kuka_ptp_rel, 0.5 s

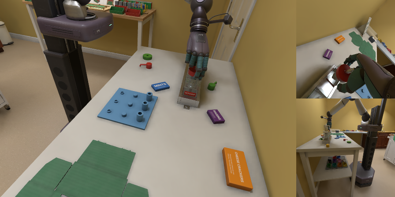R joints -29 60 -52 84 12 40 68, 623 -130 998, 0 0 -100, 23 -97 0, 67, tips 15 5 124, 24 88 125, 6 88 125, -10 41 62, -22 39 58. Torso joints 781. Base. Camera 582 -708 1289, -18 76 -63, 96 28 7

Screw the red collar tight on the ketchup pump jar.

PTP_REL {A1 31.17, A2 -15.58, A3 36.47, A4 8.87, A5 -6.30, A6 -23.68, A7 -49.05}
GRIP(66.4)
SET_ring({ring_x 0.1, ring_y -0.1, ring_z 2.5})
SET_little({little_x 0.1, little_y -0.6, little_z 1.1})
